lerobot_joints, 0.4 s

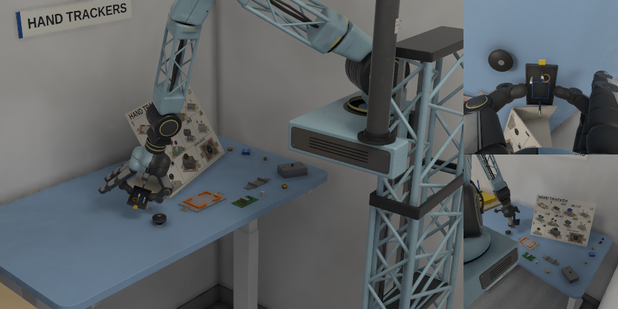R joints -50 52 -18 115 -26 -5 33, 625 344 921, 36 5 -93, 76 56 33, 46, tips 0 -36 159, 30 107 171, 0 33 161, -30 107 171. Torso joints 692. Base. Camera -759 1564 1791, 60 -71 -38, -77 -64 0
{"j1.pos": -50.1, "j2.pos": 52.5, "j3.pos": -17.6, "j4.pos": 115.0, "j5.pos": -26.0, "j6.pos": -4.9, "j7.pos": 33.4, "grip.pos": 30, "thumb_x.pos": 0.0, "thumb_y.pos": -36.1, "thumb_z.pos": 159.1, "index_x.pos": 30.3, "index_y.pos": 106.9, "index_z.pos": 171.0, "middle_x.pos": 0.0, "middle_y.pos": 33.3, "middle_z.pos": 161.1, "ring_x.pos": -30.3, "ring_y.pos": 106.9, "ring_z.pos": 171.0, "t1.pos": 692.3, "forward.pos": 0.0, "left.pos": 0.0, "turn_left.pos": 0.0}

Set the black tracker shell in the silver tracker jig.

{"j1.pos": -53.6, "j2.pos": 51.4, "j3.pos": -19.0, "j4.pos": 120.5, "j5.pos": -4.4, "j6.pos": -9.4, "j7.pos": 53.0, "grip.pos": 20, "thumb_x.pos": 0.0, "thumb_y.pos": -31.1, "thumb_z.pos": 157.1, "index_x.pos": 30.3, "index_y.pos": 109.4, "index_z.pos": 169.6, "middle_x.pos": 0.0, "middle_y.pos": 26.3, "middle_z.pos": 158.3, "ring_x.pos": -30.3, "ring_y.pos": 109.4, "ring_z.pos": 169.6, "t1.pos": 693.7, "forward.pos": 0.0, "left.pos": 0.0, "turn_left.pos": 0.0}
